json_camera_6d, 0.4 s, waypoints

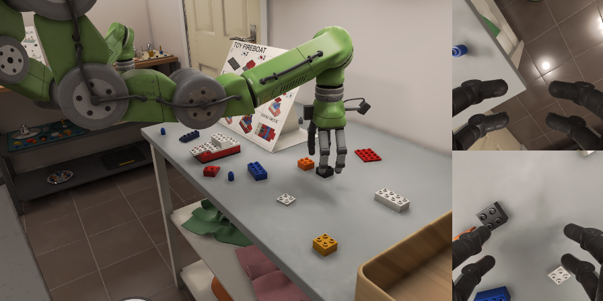R 232 19 824, 6 89 44, 2 44 -90, 76, tips 18 -46 147, 18 46 147, -18 46 146, -18 -46 146. L -323 -137 1224, 7 90 44, -100 4 7, 37, tips 18 26 130, 18 -26 131, -18 -26 130, -18 26 131. Base. Camera 469, -7 -90 -44
{"right": {"position": [0.232, 0.019, 0.824], "rotation": [0.998, -0.064, -0.009, 0.020, 0.442, -0.897], "gripper": 0.076, "thumb": [0.018, -0.046, 0.147], "index": [0.018, 0.046, 0.147], "middle": [-0.018, 0.046, 0.146], "ring": [-0.018, -0.046, 0.146]}, "left": {"position": [-0.323, -0.137, 1.224], "rotation": [-0.040, 0.441, -0.897, -0.997, 0.043, 0.066], "gripper": 0.037, "thumb": [0.018, 0.026, 0.130], "index": [0.018, -0.026, 0.131], "middle": [-0.018, -0.026, 0.130], "ring": [-0.018, 0.026, 0.131]}, "base": [0.000, 0.000, 0.000]}

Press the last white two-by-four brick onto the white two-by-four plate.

{"right": {"position": [0.351, 0.074, 0.742], "rotation": [0.865, -0.269, 0.423, 0.498, 0.350, -0.793], "gripper": 0.076, "thumb": [0.018, -0.046, 0.147], "index": [0.018, 0.046, 0.147], "middle": [-0.018, 0.046, 0.146], "ring": [-0.018, -0.046, 0.146]}, "left": {"position": [-0.322, -0.137, 1.224], "rotation": [-0.040, 0.440, -0.897, -0.997, 0.043, 0.065], "gripper": 0.036, "thumb": [0.018, 0.026, 0.130], "index": [0.018, -0.025, 0.130], "middle": [-0.018, -0.026, 0.130], "ring": [-0.018, 0.027, 0.130]}, "base": [0.000, 0.000, 0.000]}
